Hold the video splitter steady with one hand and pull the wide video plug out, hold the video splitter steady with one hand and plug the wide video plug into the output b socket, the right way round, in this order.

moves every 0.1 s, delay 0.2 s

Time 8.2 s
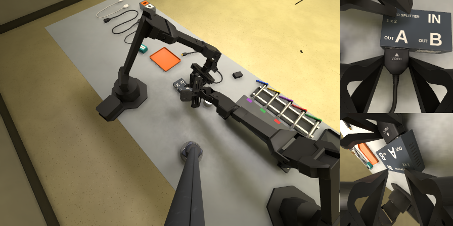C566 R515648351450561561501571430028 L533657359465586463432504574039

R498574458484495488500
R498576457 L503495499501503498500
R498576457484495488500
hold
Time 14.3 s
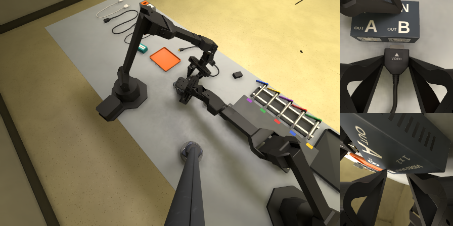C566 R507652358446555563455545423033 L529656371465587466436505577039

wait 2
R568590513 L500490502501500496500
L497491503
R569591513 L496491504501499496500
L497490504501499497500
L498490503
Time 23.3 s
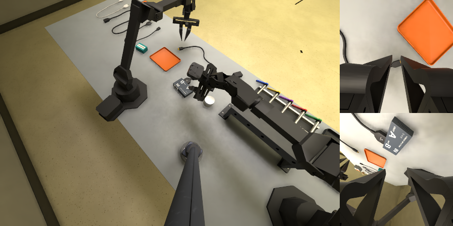C566 R520623343453570554461539417038 L520639437500594465400499498015

L495525521504482498500
L496520516504486499500
L498511510503491499500
hold
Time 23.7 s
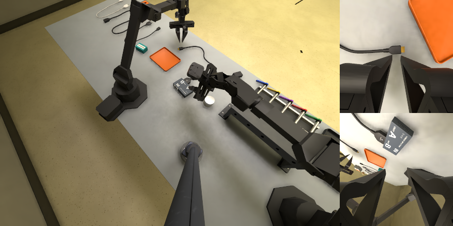C567 R520623343453570554461539417038 L518649446509595471403501474015

hold
L500496503
hold
hold
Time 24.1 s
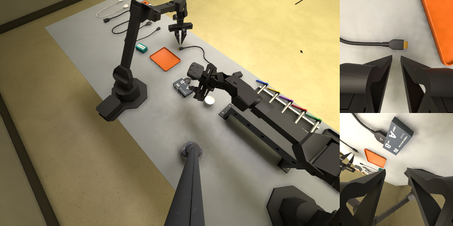C567 R520623343453570554461539417038 L517653448511596473405501468015

L499499505
L498502506501499498500
L500505503
L503504497502500498500
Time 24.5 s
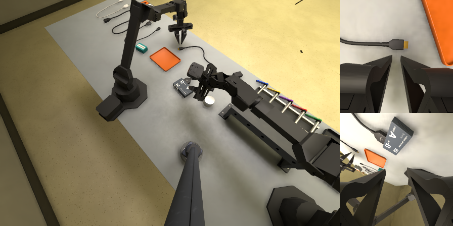C566 R520623343453570554461539417038 L517654448510596473405501467015

L505497491502500498500
L508489487503500497500
L510481484
L512480480504501497500
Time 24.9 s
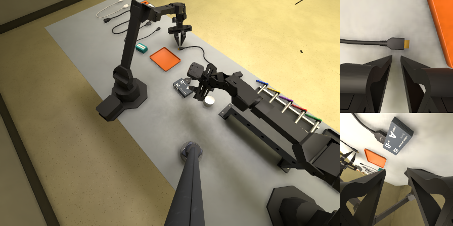C567 R520623343453570554461539417038 L516658448511596473406501466015

L512481479
L511482480
L510483483
L509483487
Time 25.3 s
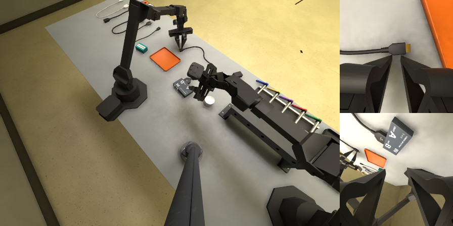C567 R520623343453570554461539417038 L518657442512596474406502467015

L506478496503499497500
L503472505
L500468511504498497500
L500466514
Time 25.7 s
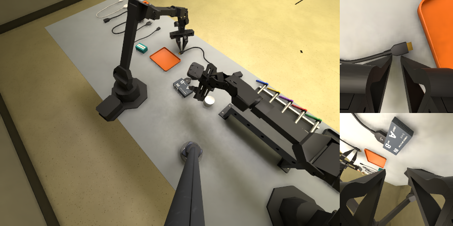C567 R520623343453570554461539417038 L520657437512596474406502467015

L501468514
hold
hold
hold
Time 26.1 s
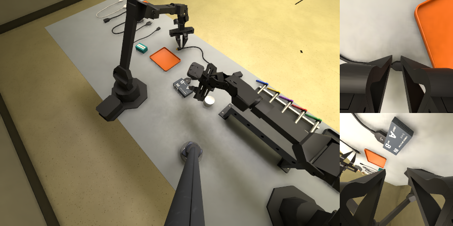C567 R520623343453570554461539417038 L519653438512596474406502466015

L502466507504500497540
L501451506504500497540
L498432505505499497540
L494420504505499497539
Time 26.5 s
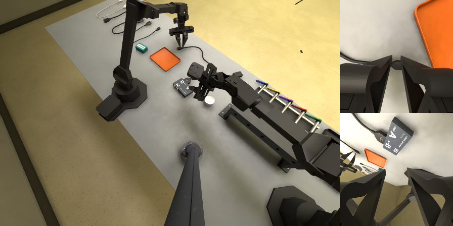C567 R520623343453570554461539417038 L519652438512596474406502466015

L487416502
L482418500
L481428499
L483441499504500497500
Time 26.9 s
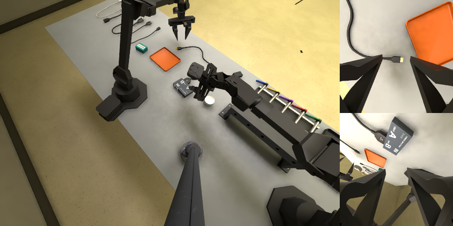C567 R520623343453570554461539417038 L517638438511596474406502467050

L489457499
hold
hold
hold
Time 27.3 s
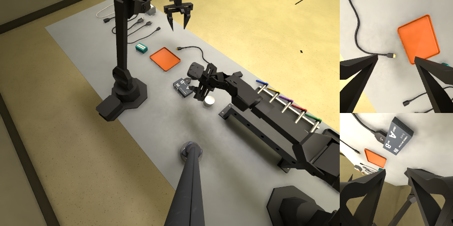C566 R520623343453570554461539417038 L512621437512596473406502466066

hold
hold
hold
hold
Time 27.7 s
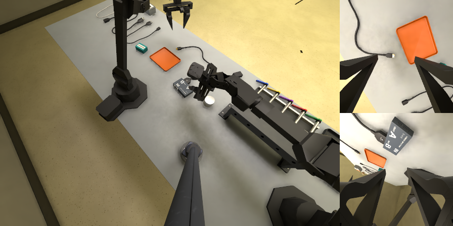C567 R520623343453570554461539417038 L511619436511596473406502467066

hold
hold
hold
hold
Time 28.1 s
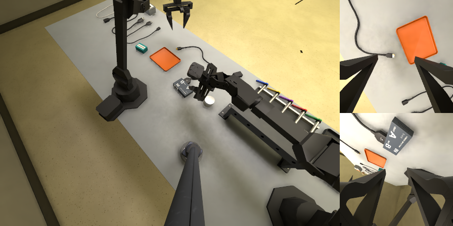C567 R520623343453570554461539417038 L511619436511596473406502467066

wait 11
L500482503505500497500
hold
hold
L500482502
done
